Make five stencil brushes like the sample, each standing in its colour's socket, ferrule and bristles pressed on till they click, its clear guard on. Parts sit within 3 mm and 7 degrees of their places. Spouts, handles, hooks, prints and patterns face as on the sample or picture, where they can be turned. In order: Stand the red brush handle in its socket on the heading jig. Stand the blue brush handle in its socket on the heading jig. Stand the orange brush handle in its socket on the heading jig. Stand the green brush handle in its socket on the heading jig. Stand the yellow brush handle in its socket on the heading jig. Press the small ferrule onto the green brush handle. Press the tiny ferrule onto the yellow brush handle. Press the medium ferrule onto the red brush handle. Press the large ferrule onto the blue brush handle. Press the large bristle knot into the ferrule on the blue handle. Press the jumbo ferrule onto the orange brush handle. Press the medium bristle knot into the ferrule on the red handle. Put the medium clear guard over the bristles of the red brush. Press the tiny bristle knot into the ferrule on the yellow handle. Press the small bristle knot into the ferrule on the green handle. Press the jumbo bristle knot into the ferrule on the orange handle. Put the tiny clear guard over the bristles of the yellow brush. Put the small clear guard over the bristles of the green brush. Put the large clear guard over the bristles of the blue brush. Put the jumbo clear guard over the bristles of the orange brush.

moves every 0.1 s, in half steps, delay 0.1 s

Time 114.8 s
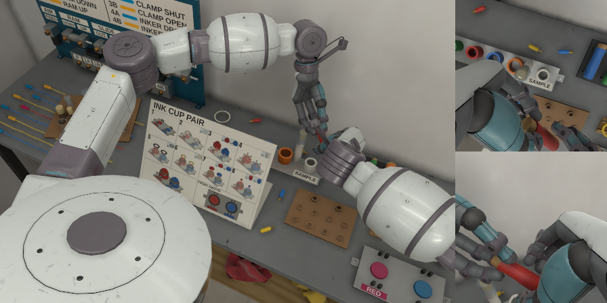C553 R573706415474582551589499545040t522528653i534588654m509588655e625649276 L568700427531555422529417453015t522461653i534426655m509426655e446647431

R515458474 L491500505504500502500e494486500
R521456472498502499500 L482498512511502505500
R522470483496508500500 L468496519519502506500t503485496
R524494499489514500500 L455502524527502509500i498509497
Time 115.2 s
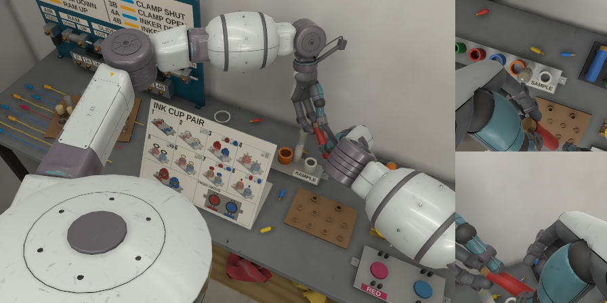C553 R577698410475582552590499544040t522528653i534588654m509588655e625645270 L566700429530559425530420449015t522461653i534425655m508426654e444643431

R527518518485522500500t499500500 L445502533532502511500t502484496m500507497
R531530530483526499500e489486563 L441502538536502513500t502483495
R535540536480530500500e483486577 L440502540536502513500i498510497m500507497e464454498
R538540538478532500500e480490583 L439504537535504515500t502481494m500508496
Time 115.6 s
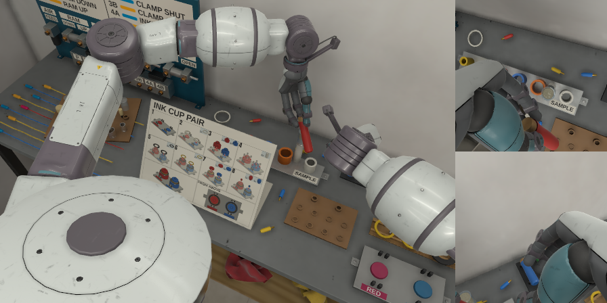C553 R583703413482587546595504530041t521527653i534588654m509588655e623643282 L554702436524577440535436432015t522461653i534425655m509426654e436636431

R542536539477534497500e476492588 L441492538538504514500
R540550534477534499500e474502589 L437512532537504516500i498511496
R539542540479534498500 L440502535538502514500
R540542539477534497500 L439504537537502516500
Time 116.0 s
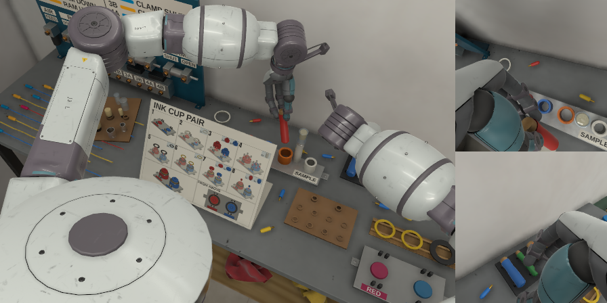C553 R592711420492593535600507505041t521527653i534588654m509588655e618642299 L541702445514591462538460417015t522461653i534425655m509426654e428628430

R540546539477532499500 L438508535535502515500e474472494
R542544539478532500500 L442506534536504513500
R542542539479534498500 L448510530532504511500
R540546539477534497500 L455522524528502512500
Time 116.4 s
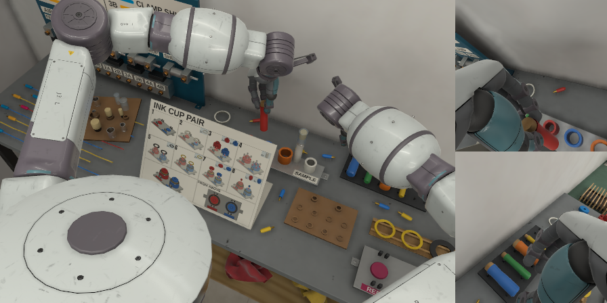C553 R602722428499598518597505478041t521527653i534588654m509588655e610646316 L526704454504599489539488408015t522461653i534426655m509426654e422623429

R538554538479530498500 L466542518520500509500
R535566534481526499500 L479564513513500505500e502516505
R527580524487520499500 L491580507e510528508
R517580516493512497500 L499576502e511532509
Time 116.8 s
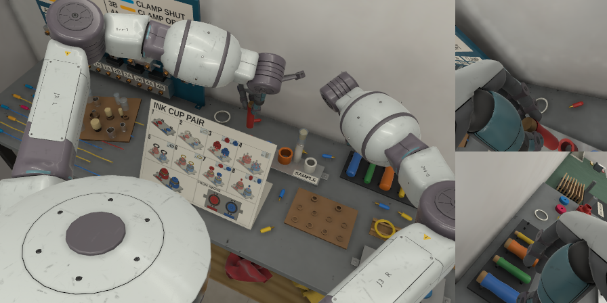C553 R608733434501600505592501461041t521528653i534588654m509588655e600654332 L521714457500600499539499408015t522461653i534426655m509426654e422626430

R508566506 L501562498e512528507
R502542501 L501542498
R499520497 L499520497
hold
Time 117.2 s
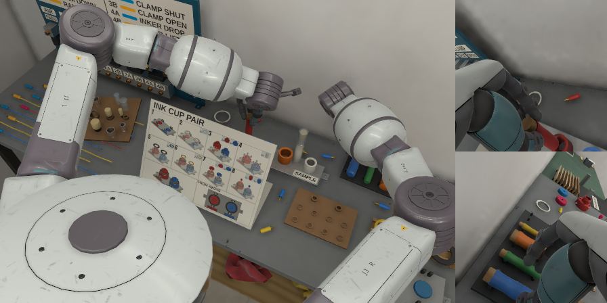C553 R610745435502600503590499457041t521528653i534588654m509588655e598660335 L521726457500600499539500408015t522461653i534426655m509426654e424631431

R500500500
hold
hold
hold
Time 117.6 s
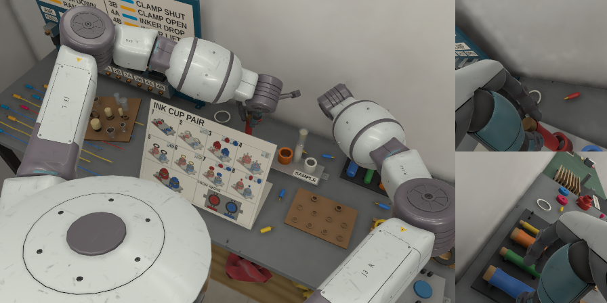C553 R610746435502600503591499458041t521527653i534588654m509588655e598660335 L521726457500600500539500408015t522461653i534426655m509426654e424631431

L501508503503500497500
L502516505506500496500
L502524505
R500502500 L503524503
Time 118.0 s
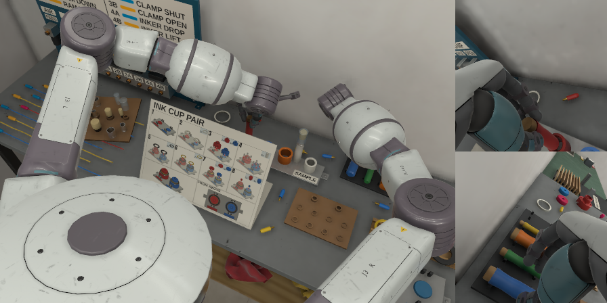C553 R610745435502600504591499458041t521527653i534588654m509588655e598660335 L521728458501600502539501408015t522461653i534426655m509426654e424633432

R501516498 L502528501
R502532496 L500530500
R504548495 L500532500
R503554497 L500532500e508508501
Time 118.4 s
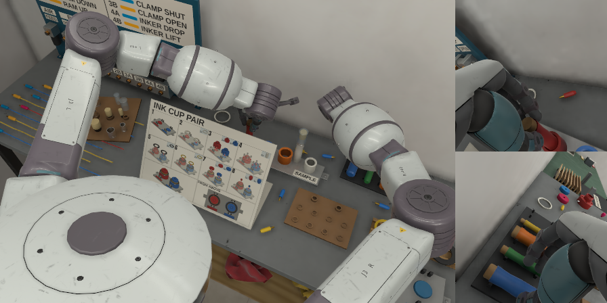C553 R610751435502600503591499457041t521527653i534588654m509588655e598663335 L522735458501600502539501408015t522461653i534426655m509426654e426636432

R501550498 L500530500e508510501
R500536500 L500524500e504510502
R499518502 L500514500
R497510501500498500500
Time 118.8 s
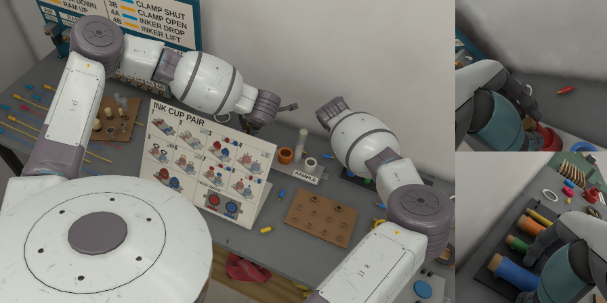C553 R610758434503600503590499457040t521528653i534588654m509588654e596666336 L522738458502600502539502408015t522461653i534426655m509426654e427638432

hold
hold
Rm500501500
R504506500t500504500i500498500m500497500 Lt500491498i499505499m500504499
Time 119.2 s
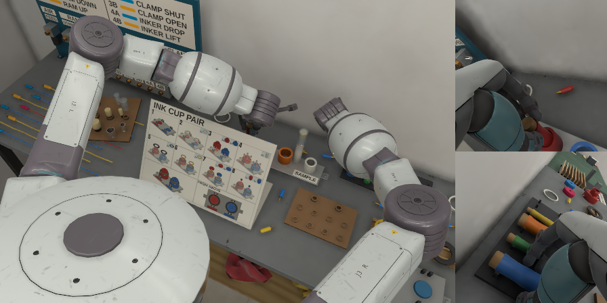C553 R610758434503600503591498458040t521528653i534588654m509587654e596667336 L522738458502600503539502408015t522461653i534426655m509426654e427638432

R504502500t500506500i500496500m500496500 Lt500499500i500500501m500500501
R504500502 Lt500501500i500499500m500499500
Rt500505500i500496501m500496501
Rt500504500i500496501m500496501 L500500500t500500499i500500499m500499499
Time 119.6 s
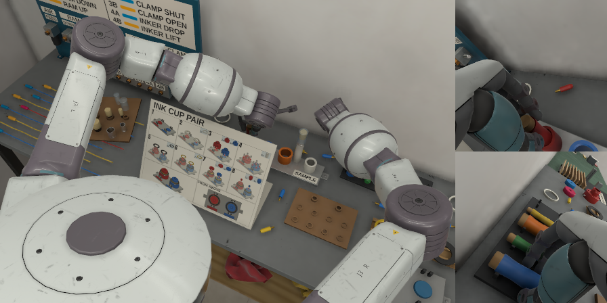C553 R610759435503600503591499458030t521534653i534584655m509583654e597666336 L522740458501600502539501408018t522463653i535424655m509425654e427638433

Rt500504500i500495500m500495500 Lt500500499i500499500m500498500
Rt500499500i500493500m500499500 Lt500504500i500495500m500494500
Rt500504499i500497499m500498499 Lt500509500i500489499m500489500
Rt501509498i499497499m500497499 Lt500507500i499491499m500491500
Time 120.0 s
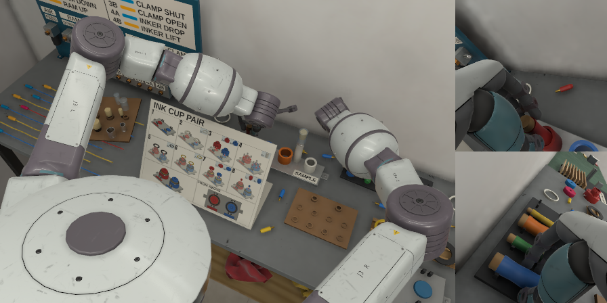C553 R610758434502600504591499458027t521533654i534580655m509580655e597666336 L522740458502600502539501408028t522467653i535418655m509418654e427638433

Rt501513497i499497498m500496498 Lt500503500i499495500m500496500
Rt501511497 Li499500501m500500501
Rt501511497i499494498m499495498
R500498500t501510498 L500492500i500501500
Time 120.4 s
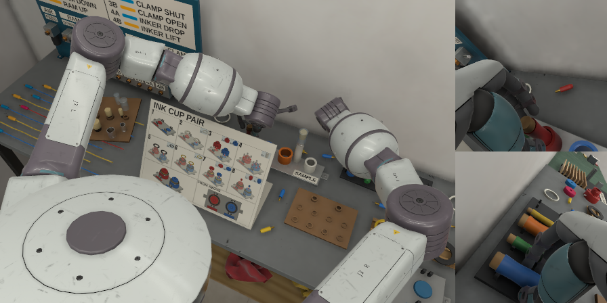C553 R610758434502600503591499458025t521536653i534581655m509580654e597666336 L521740458501600502539501408036t522470653i533414655m509414655e427638433

R500494500 L500478500
R500482500 L500458500
R499470497 L500438500e487468495
R497454497 L504420495496500498500e486458492
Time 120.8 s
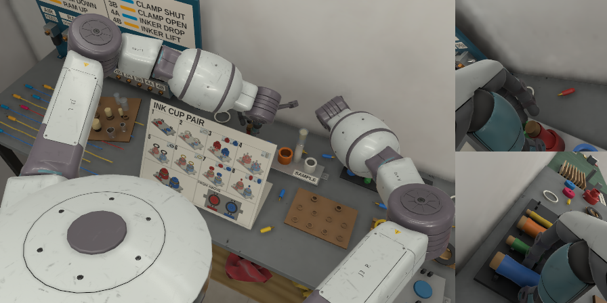C553 R610754434502600504591499458025t521535653i533581655m509580654e597664335 L522730458502600502539501408035t522470653i534414655m509414655e425635432

R495436496502498501500 L513410490491500496500
R492414494506494500500 L525412487483498493500
R478416484508486501500 L535434480476498490500
R467426480513478501500 L543450475471498488500
